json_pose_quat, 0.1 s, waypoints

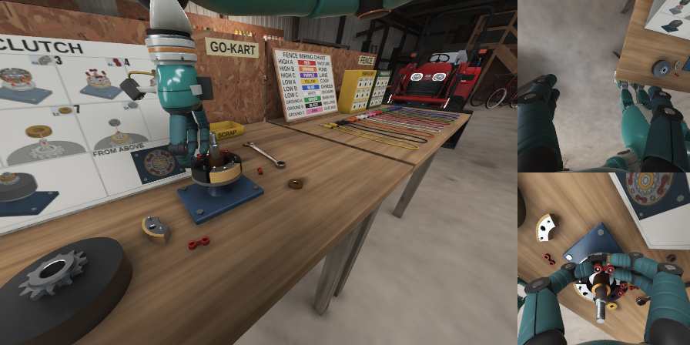R 451 -189 75, 0 -1 -100, 74 -68 1, 22, tips 0 -21 130, 12 16 130, -12 20 131. L 445 356 426, 0 0 -100, 0 -100 0, 126, tips 0 75 145, 12 -74 147, -12 -74 147. Base. Head -46 30. Camera 171 -65 211, 60 -62 -50, -72 -70 0
{"right": {"position": [0.451, -0.189, 0.075], "rotation": [0.005, 0.916, 0.402, 0.000], "gripper": 0.022, "thumb": [0.000, -0.021, 0.130], "index": [0.012, 0.016, 0.130], "middle": [-0.012, 0.020, 0.131]}, "left": {"position": [0.445, 0.356, 0.426], "rotation": [0.002, 1.000, 0.000, 0.001], "gripper": 0.126, "thumb": [0.000, 0.075, 0.145], "index": [0.012, -0.074, 0.147], "middle": [-0.012, -0.074, 0.147]}, "base": [0.000, 0.000, 0.000], "head": [-0.801, 0.519]}

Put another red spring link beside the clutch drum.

{"right": {"rotation": [0.001, 0.913, 0.407, -0.001], "gripper": 0.004, "thumb": [0.000, -0.017, 0.127], "index": [0.012, 0.013, 0.129], "middle": [-0.012, 0.015, 0.129]}, "left": {"position": [0.445, 0.355, 0.426], "rotation": [0.001, 1.000, 0.001, 0.001]}, "base": [0.000, 0.000, -0.001], "head": [-0.793, 0.515]}
